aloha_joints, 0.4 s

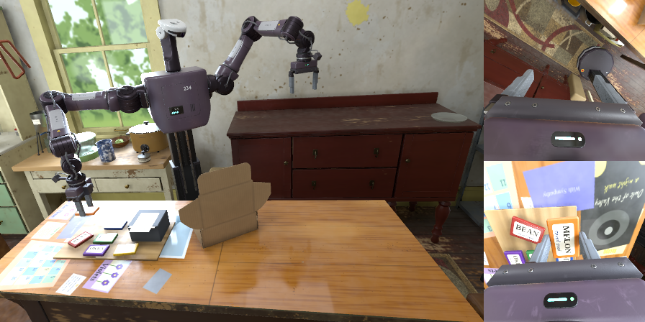R joints 60 102 -83 112 -67 -4 36, 296 -511 90, 0 -1 -100, -90 44 0, 51. L joints 2 143 -9 91 -83 53 89, 366 489 454, 0 0 -100, 0 -100 0, 110. Torso joints 865. Base. Camera 1502 -284 743, -84 33 -42, 40 92 -7
[0.034, 2.494, -0.154, 1.590, -1.450, 0.931, 1.557, 1.00, 1.050, 1.787, -1.444, 1.956, -1.178, -0.066, 0.629, 0.46, 0.865, 0.000, 0.000, 0.000]

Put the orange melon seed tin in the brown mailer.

[0.031, 2.494, -0.152, 1.588, -1.449, 0.931, 1.558, 1.00, 1.146, 1.654, -1.383, 2.057, -1.352, -0.098, 0.800, 0.37, 0.865, 0.000, 0.000, 0.000]
